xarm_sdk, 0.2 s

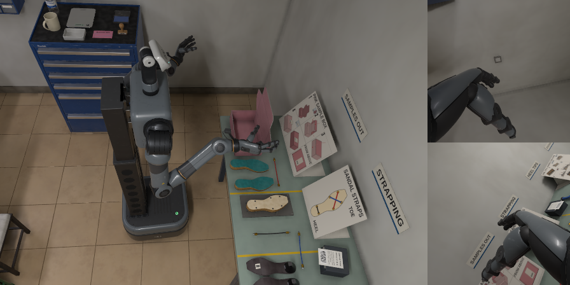R 552 -189 410, 85 52 10, 52 -85 4, 96, tips 17 -13 122, 29 106 123, 6 107 125, -13 41 67. L 307 557 341, 89 11 43, 3 -98 17, 96, tips 17 13 122, 29 -106 123, 6 -107 125, -18 -107 121. Base. Camera 80 -969 1543, 16 55 -82, 98 -15 9
right.set_servo_cartesian([552.3, -188.8, 409.8, 20.3, -83.7, -168.7])
right.set_gripper_position(850)
right.move_thumb(16.8, -13.0, 121.8)
right.move_index(29.1, 106.0, 123.5)
right.move_middle(5.6, 107.0, 124.6)
right.move_ring(-13.1, 40.5, 67.3)
left.set_servo_cartesian([307.3, 557.4, 340.8, 21.8, -62.2, 162.4])
left.set_gripper_position(850)
left.move_thumb(16.9, 12.7, 122.0)
left.move_index(29.1, -106.0, 123.5)
left.move_middle(5.6, -106.9, 124.6)
left.move_ring(-18.0, -107.0, 121.0)
base.move(0.0, 0.0, 0.0)

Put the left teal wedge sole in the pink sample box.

right.set_servo_cartesian([552.2, -188.5, 410.1, 20.5, -83.7, -168.9])
right.move_thumb(16.8, -12.7, 121.9)
right.move_ring(-13.0, 40.3, 67.3)
left.set_servo_cartesian([327.4, 555.0, 362.7, 32.9, -43.5, 145.8])
base.move(-0.1, 0.0, 0.0)
